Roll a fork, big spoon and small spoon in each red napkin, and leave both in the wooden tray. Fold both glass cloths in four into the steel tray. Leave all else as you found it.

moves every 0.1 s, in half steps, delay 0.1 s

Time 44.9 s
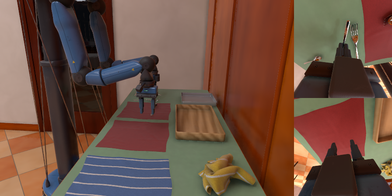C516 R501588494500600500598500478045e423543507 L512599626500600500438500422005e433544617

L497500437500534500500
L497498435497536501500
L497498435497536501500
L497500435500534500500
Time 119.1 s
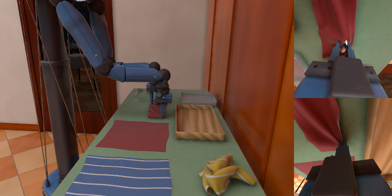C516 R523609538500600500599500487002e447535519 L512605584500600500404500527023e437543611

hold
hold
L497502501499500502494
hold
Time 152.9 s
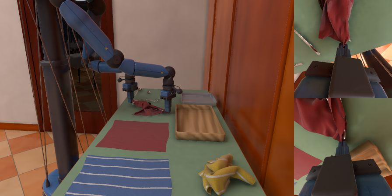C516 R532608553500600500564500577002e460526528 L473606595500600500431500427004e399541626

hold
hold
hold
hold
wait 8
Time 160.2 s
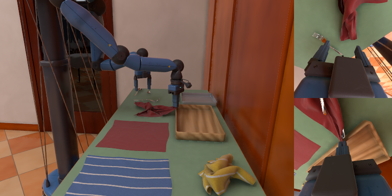C516 R542597545500600500564500577002e467521525 L495585595500600500409500459083e420545616

L541492491500524500500
L530494493501516498500
L516496497501508498500
hold
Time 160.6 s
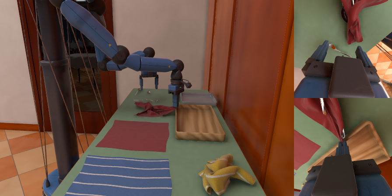C516 R542597545500600500564500577002e467521525 L504583593500600500403500477090e430544614

hold
L500500500498500499500
L500500500
hold
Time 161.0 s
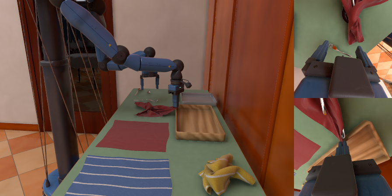C516 R542597545500600500564500577002e467521525 L505583593500600500402500478090e430544614

R500498500
R494490500
R485482501
R478474501
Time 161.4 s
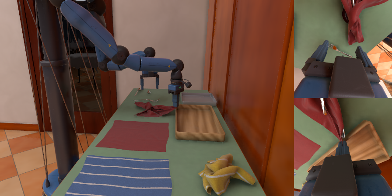C516 R541596545500600500564500577002e465523525 L505583593500600500402500478090e430544614

R474468502
R471466503
R470464502
R470462502
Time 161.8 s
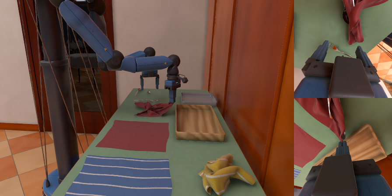C516 R536589545500600500564500577002e458528523 L505583593500600500402500478090e430544614

R470464502
R471466503
R475470504
R480474502
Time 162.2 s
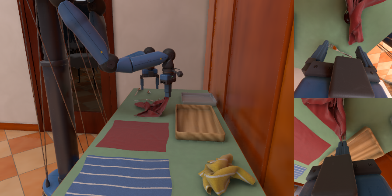C516 R529581546500600500564500577002e452531523 L505583593500600500402500478090e430544614

R485480501
R491490501
hold
hold
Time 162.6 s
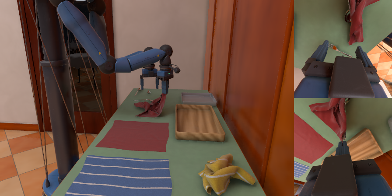C516 R526577546500600500564500577002e451532523 L505583593500600500402500478090e430544614

hold
hold
hold
hold
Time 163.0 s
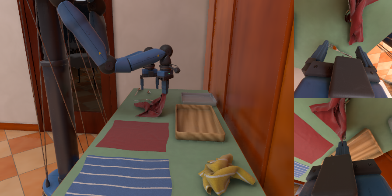C516 R526577546500600500564500577002e451532523 L505583593500600500402500478090e430544614

hold
R501508496 L500504494500498500494
R505516493 L502508488500494500489
R505524491 L503512484500490500500
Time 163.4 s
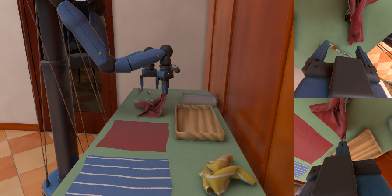C516 R527579546500600500564500577002e451532522 L505584592500600500403500477090e431544614

R506528489 L505516480500486500488
R507534487 L506518477500484500500
R508536488 L506518477500484500495
R509538486 L506518477500484500500
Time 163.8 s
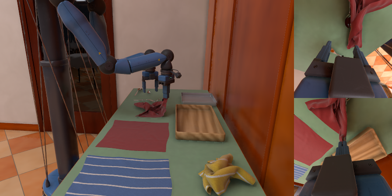C516 R528586543500600500564500577002e452532522 L506588588500600500406500466067e432544613

R509538486 L505520474500484500494
R507538487 L505520474500484500500
R507536487 L506518477500484500494
R507532487 L505516479500486500500
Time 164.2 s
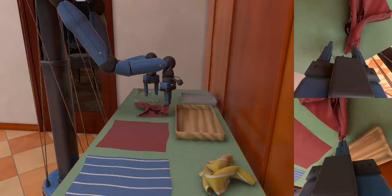C516 R530595540500600500564500577002e453531521 L508592582500600500411500455056e434544611

R506528489 L503514480498488499494
R505522491 L503512484498490499500
R504516495 L504508489500492500500
L502504494
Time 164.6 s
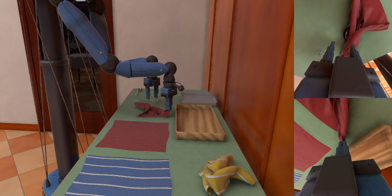C516 R531601538500600500564500577002e455531520 L509595578500600500415500447049e436544610

R500502500
hold
hold
R500498500
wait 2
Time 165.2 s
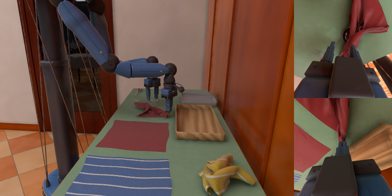C516 R532601538500600500564500577002e455531520 L509596578500600500416500446049e436544610

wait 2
R500514500
R500526500
R498528499
R498524499500500500516
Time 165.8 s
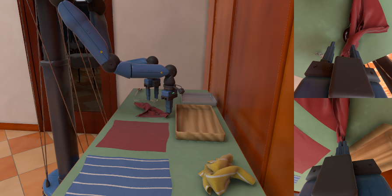C516 R532604538500600500564500577002e455530520 L509596578500600500416500446049e436544610

R500514500
R500504500
hold
hold
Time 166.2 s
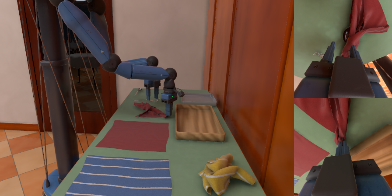C516 R532608538500600500564500577006e456530520 L509596578500600500416500446049e436544610

hold
R500500500500500500518
hold
hold
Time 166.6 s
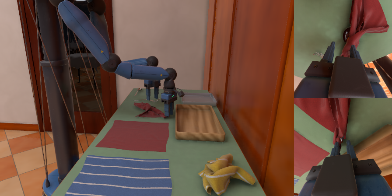C516 R532608538500600500564500577032e456530520 L509596578500600500416500446049e436544610

hold
R500496500
R500478500500506500500 L497500501
R500462500500512500500 L497500503
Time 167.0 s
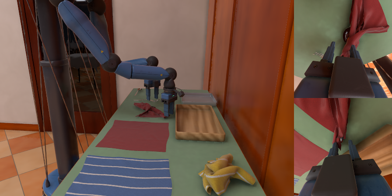C516 R532606538500600500565500576036e456530520 L509596578500600500416500446049e436544610

R500456500500516500500 L496500505500502500500
R497458501500520500500 L494500506
R496474501500524500500 L492502510500502500500
R493492502500524500500 L491502514500502500500
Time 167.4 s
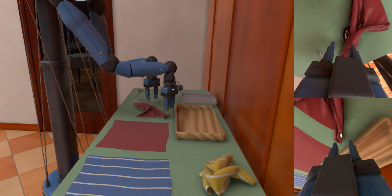C516 R531597538500600500576500565036e454531520 L507596579500600500415500447049e434544611

R489498502499526502500 L488502515500504500500
R482500502499528502500 L488502515500504500500
R478500503500528500500 L488502517500504500500
R473500505500530500500 L485504518500504500500
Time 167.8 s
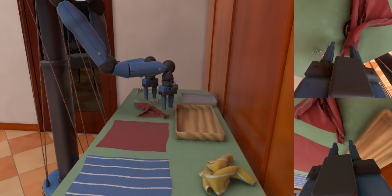C516 R528597538500600500588500548036e450533520 L505597583500600500413500450049e431544612

R468500506500532500500 L485504518500504500500
R465500505500532500500 L485502518500504500500
R462500506500534500500 L485504520500504500500
R459500507500534500500 L484504522500506500500
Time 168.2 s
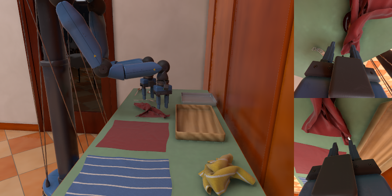C516 R521597540500600500596500527036e445536519 L502597587500600500412500452049e428545614

R457500508500534500500 L484504522500506500500
R457500508500536500500 L483504519501504498500
R455500508500538500500 L485502518501504498500
R455500508501538503500 L485504520500504500500
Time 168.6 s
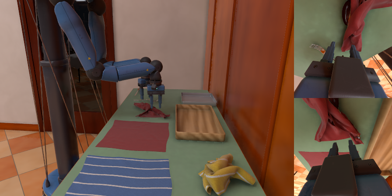C516 R510597542500600500600500496036e434540518 L498598592500600500410500456049e422545616

R455500508501536503500 L486504521500504500500
R457500508500536500500 L485504518502504501500
R457500508500538500500 L486502516502504501500
R459500507500538500500 L488502515500504500500
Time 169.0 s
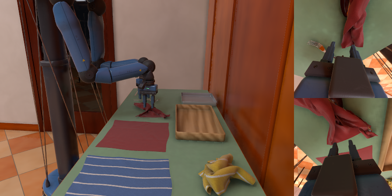C516 R502597543500600500596500471036e428542516 L495599595500600500409500459049e419545617

R461500508500536500500 L491502514500504500500
R464500506499536502500 L492502512500504500496
R468500506499536502500 L492502510
R473500505500534500500 L495502507
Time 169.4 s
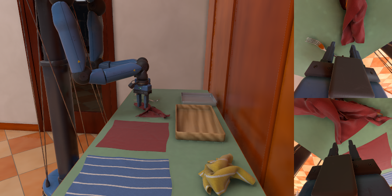C516 R492597545500600500581500442036e419544514 L493600599500600500408500462049e415544618

R477500505500532500500
R480502503500532500504 L497500501
R486502504502534501500
R488504504502534501507
